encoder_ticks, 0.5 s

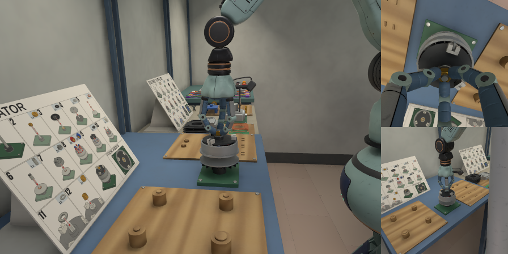R joints -20 14 118 -5 41 -76, 387 137 130, 2 0 -100, -16 99 -1, 12, tips 0 -14 145, 13 7 146, -12 7 145. Torso joints 287. Base. Camera 97 789 342, 48 -83 -27, -87 -49 -4
1824,2204,3386,1996,2513,1180,12,0,-14,145,13,7,146,-12,7,145,287,0,0,2048

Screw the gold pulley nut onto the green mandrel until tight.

1824,2205,3384,1997,2518,1838,19,0,12,129,-19,-10,120,18,-10,120,287,0,0,2048
